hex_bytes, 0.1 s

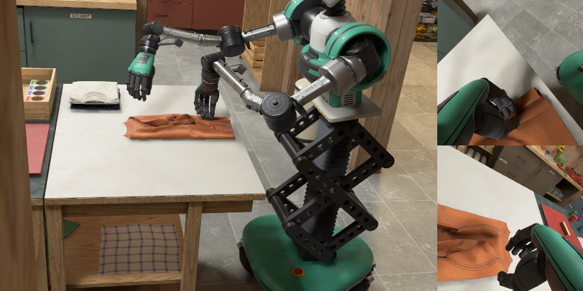R -185 755 1815, 3 100 0, -25 0 -97, 38, tips 15 20 125, 21 73 125, 4 73 125, -13 74 122, -27 75 109. L 44 833 1851, 5 95 -29, 15 -30 -94, 6, tips 15 -36 124, 21 -57 126, 4 -57 125, -12 -58 121, -28 -60 109. Base. Camera 855, 4 46 89, 100 -9 0

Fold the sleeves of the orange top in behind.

7EF7EE8027F981382BA828018197FA8008008008008008008007EC8008017E38037FE8077D4800800800D968008328008007C97FF8007C77FF8007C68008007CD800800800800
